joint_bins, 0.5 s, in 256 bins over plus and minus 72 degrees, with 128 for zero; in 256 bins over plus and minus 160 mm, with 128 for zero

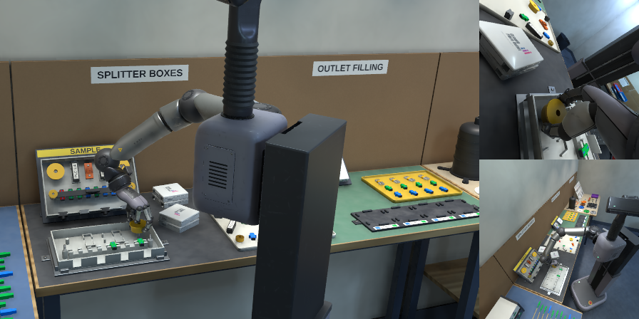R joints 88 34 52 71 126 86 28, 425 -192 39, -4 3 -100, -100 7 4, 36, tips 13 14 104, 20 63 105, 6 63 105, -9 36 47. Torso joints 835. Base. Camera -486 1126 857, 40 -85 -36, -89 -44 6

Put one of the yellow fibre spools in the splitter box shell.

127 127 128 127 128 128 128 68 128 128 128 128 128 128 128 128 128 128 128 128 128 128 128 128
